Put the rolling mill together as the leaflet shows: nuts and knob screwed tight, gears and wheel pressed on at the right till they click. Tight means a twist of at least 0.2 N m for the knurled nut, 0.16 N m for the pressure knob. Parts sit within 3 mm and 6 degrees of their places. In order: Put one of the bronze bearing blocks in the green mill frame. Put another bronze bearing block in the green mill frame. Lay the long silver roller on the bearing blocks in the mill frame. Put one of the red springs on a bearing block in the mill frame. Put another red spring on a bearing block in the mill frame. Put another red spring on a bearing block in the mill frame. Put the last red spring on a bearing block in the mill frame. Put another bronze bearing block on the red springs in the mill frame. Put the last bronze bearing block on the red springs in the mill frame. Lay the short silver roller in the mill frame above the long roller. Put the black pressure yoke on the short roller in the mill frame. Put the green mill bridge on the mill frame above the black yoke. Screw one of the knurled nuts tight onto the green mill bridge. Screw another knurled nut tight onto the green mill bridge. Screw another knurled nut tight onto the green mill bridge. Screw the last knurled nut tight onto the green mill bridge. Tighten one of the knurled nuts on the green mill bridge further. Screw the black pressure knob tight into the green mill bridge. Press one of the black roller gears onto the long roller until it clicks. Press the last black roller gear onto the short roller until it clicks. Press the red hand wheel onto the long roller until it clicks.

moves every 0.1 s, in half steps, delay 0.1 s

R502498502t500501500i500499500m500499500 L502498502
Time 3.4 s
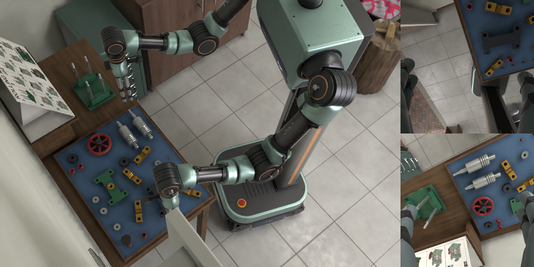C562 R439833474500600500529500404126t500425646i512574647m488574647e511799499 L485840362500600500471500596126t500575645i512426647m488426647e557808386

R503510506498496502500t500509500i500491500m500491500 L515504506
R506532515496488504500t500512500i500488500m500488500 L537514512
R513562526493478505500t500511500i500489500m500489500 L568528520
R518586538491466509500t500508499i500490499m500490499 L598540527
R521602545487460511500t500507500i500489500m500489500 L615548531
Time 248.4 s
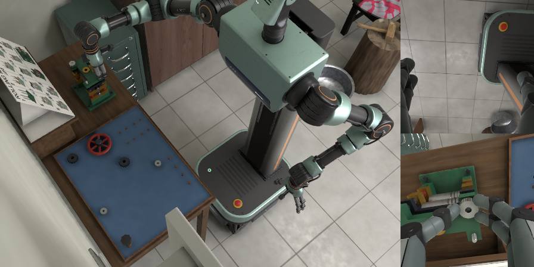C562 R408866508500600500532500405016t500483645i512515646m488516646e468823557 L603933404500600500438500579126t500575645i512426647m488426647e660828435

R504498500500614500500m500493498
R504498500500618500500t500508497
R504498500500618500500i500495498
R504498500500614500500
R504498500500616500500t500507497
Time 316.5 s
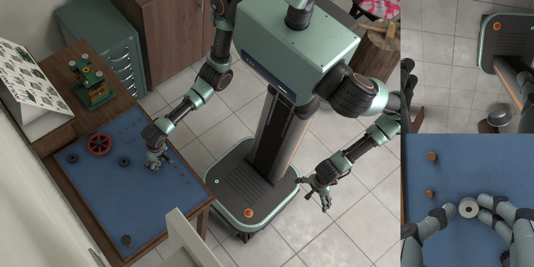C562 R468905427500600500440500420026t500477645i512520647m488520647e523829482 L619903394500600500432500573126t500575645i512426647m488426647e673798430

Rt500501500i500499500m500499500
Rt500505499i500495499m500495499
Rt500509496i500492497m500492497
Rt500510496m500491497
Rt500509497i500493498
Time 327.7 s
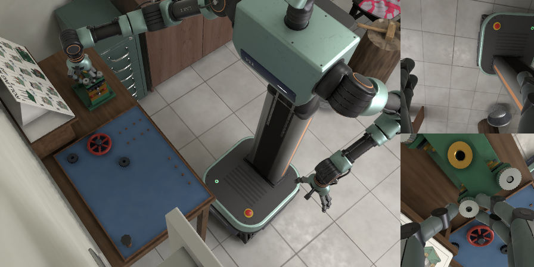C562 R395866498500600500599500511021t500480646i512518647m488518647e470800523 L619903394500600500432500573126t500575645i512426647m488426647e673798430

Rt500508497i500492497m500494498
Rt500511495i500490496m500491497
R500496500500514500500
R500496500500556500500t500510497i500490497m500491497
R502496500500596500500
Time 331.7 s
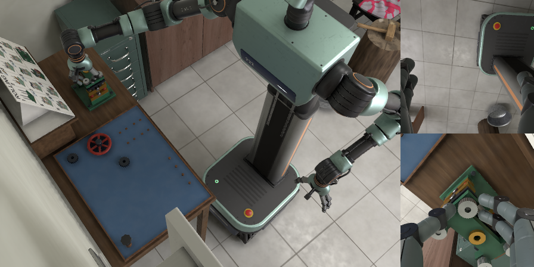C562 R396866498500600500402500483029t500477645i512522647m488522647e471800524 L619903394500600500432500573126t500575645i512426647m488426647e673798430

R500498502500386500500
R500498502500382500500
R502498500500384500500
R502498500500384500500
R500498500500388500500
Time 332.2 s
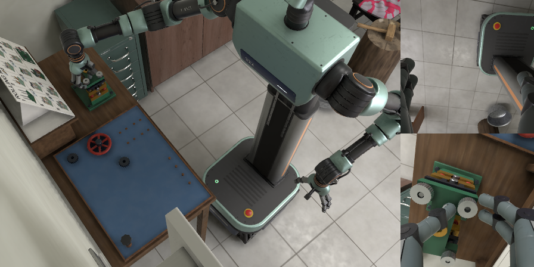C562 R396866499500600500467500406029t500477645i512522647m488522647e471800524 L619903394500600500432500573126t500575645i512426647m488426647e673798430

R500496500500386500500
R502496500500384500500
R502498500500382502500
R502498500498386500500
R500498498500384500500
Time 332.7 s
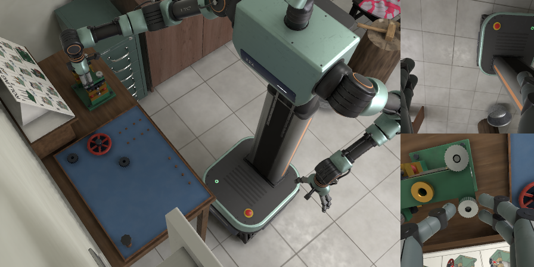C562 R396866499500600500566499425029t500477645i512522647m488522647e471800524 L619903394500600500432500573126t500575645i512426647m488426647e673798430

R500498498500384502500t500503500i500496500m500496500
R502498498500382502500t500505500i500494500m500494500
R502498498500388500500t500505500
R502498498500424500500t500502499i500497499m500498499
R502498500500466500500t500505498i500495498m500496498
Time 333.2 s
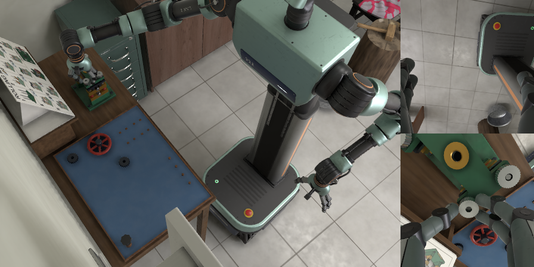C562 R395866498500600500600500507020t500481645i512518647m488517647e470800523 L619903394500600500432500573126t500575645i512426647m488426647e673798430

Rt500505498m500496498
Rm500497499
Rt500506498i500495498m500496499
hold
R502496500t500506498i500494498m500495499
R502494498
Rt500507498
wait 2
R504496500500546500500
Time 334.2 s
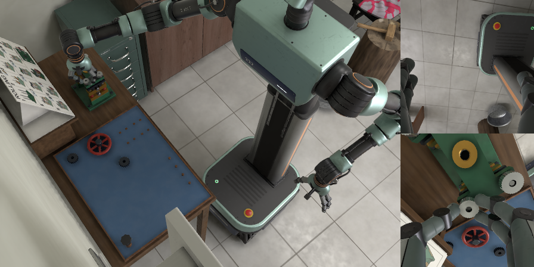C562 R395866498500600500599500514017t500483645i512517646m488516646e470800523 L618902395500600500432500573126t500575645i512426647m488426647e673798430

R504496500500594500500t500505498
R504496500500616500500
R504496500500618500500
R504496500500614500500
R504496500500614500500
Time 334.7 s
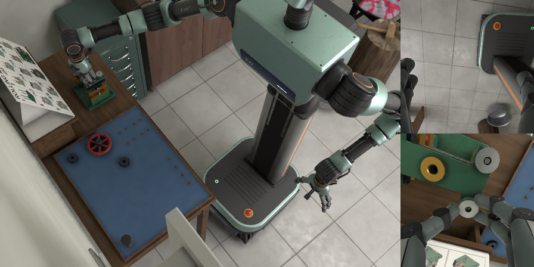C562 R395866498500600499575500433017t500482645i512516646m488516646e471800524 L618902395500600500432500573126t500575645i512426647m488426647e673798430

R504496500500616500500
R504496498500614500500
R504496498500618500500i500496499
R504496498500616498500
R504496498500614498500
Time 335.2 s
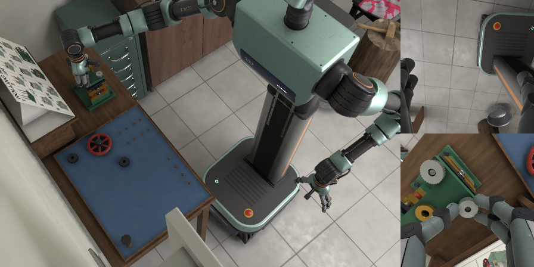C562 R396866499500600500488500401017t500482645i512516646m488515646e471800524 L618902395500600500432500573126t500575645i512426647m488426647e673798430

R504496496500616500500
R504496496500618500500m500497499
R504496496500616500500i500497499
R504496496500614500500
R504496496500616500500
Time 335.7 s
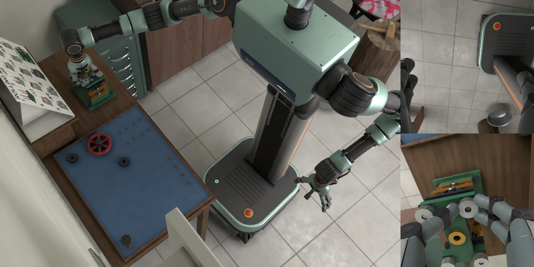C562 R396866499500600500404500472017t500482645i512516646m488516646e471800524 L618902395500600500432500573126t500575645i512426647m488426647e673798430

R502496496500614500500
R502496496500616500500
R502496496500618500500
R500496496500616500500
R500496498500614500500i500496499m500495498
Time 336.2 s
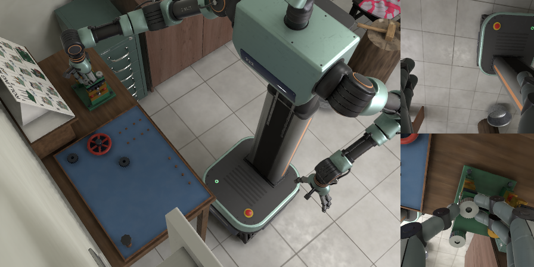C562 R396866498500600499422501562017t500482645i512517647m488517646e471800524 L619903395500600500432500573126t500575645i512426647m488426647e673798430

R500496498500616500500
R500496498502616500500t500504499
R500496498502614500500t500502500i500499500m500498500
R500496498500608500500t500499500i500501500m500501500
R502496500500540500500t500498500i500502500m500502500
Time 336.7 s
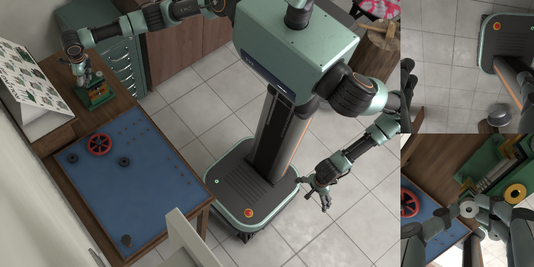C562 R396866498500600500526500597018t500482645i512517647m488517647e471800523 L619903395500600500432500573126t500575645i512426647m488426647e673798430

R504498500500450500500t500496500i500503500m500503500
R504498500500398500500t500496500i500503500m500503500
R504498500500386500500t500498500
R504498500500384500500t500499500i500502500m500502500
R504498500500384500500t500499500
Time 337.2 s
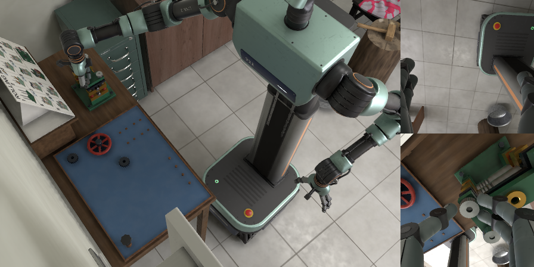C562 R396866498500600500469500595026t500478645i512521647m488521647e471800523 L619903394500600500432500573126t500575645i512426647m488426647e673798430

R504498500500384500500
R504496502498386500500t500499500
R502496502498386500500t500499500
R502498502500384502500
R502498500500384502500
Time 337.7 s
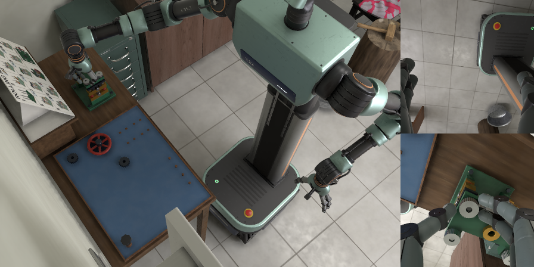C562 R396866498501600500402501520028t500477645i512522647m488522647e471800524 L619903394500600500432500573126t500575645i512426647m488426647e673798430

R502498502500384500500
R502498502500384500500
R502498500500384500500
R500496500500382502500
R500498500500384500500
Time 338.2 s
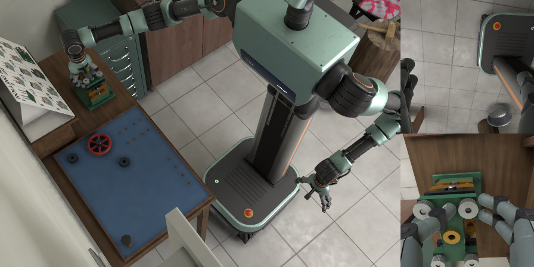C562 R396866498500600500428500431028t500477645i512522647m488522647e471800524 L619903394500600500432500573126t500575645i512426647m488426647e673798430

R500498502500384500500
R500498500500386500500
R502496500500384502500
R502498498500384500500
R500498500500384500500
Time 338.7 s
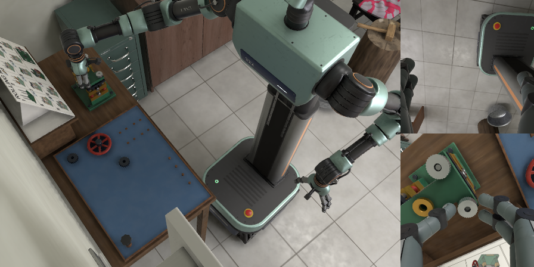C562 R396866499500600500535500406028t500477645i512522647m488522647e471800524 L619903394500600500432500573126t500575645i512426647m488426647e673798430

R500498498500384500500
R502498498500384500500t500501500i500497499m500498499
R502498498500384500500t500504500i500494499m500494499
R502498498500386502500m500495500
R502498498500414502500t500504500i500496500m500496500
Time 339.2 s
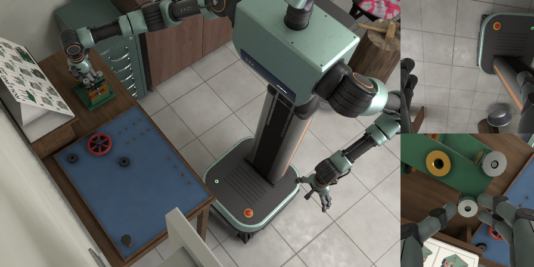C562 R396866498500600500597500475025t500478645i512520647m488520646e470800523 L619903394500600500432500573126t500575645i512426647m488426647e673798430

R502496500500460500500t500501500i500499500m500500499
Rt500507497i500495498m500496498
Ri500494497
Rt500505498i500496498m500497499
R502498500500530500500t500506498i500494498m500496499
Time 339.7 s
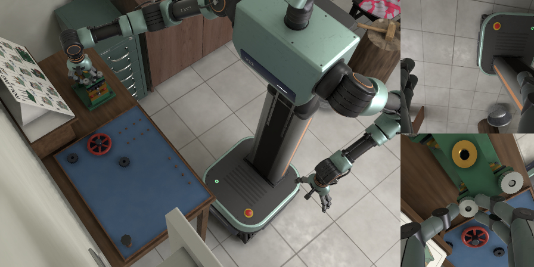C562 R395866498500600500599500514018t500482644i512517646m488516645e471800523 L619903394500600500432500573126t500575645i512426647m488426647e673798430

R502496500500576500500t500508497i500492497m500494498
R504496500500606500500t500509497
R504496500500614500500t500510496i500491497m500493498
R504496500500614500500t500512496i500490497m500492498
R504496500500618500500t500513495i500489497
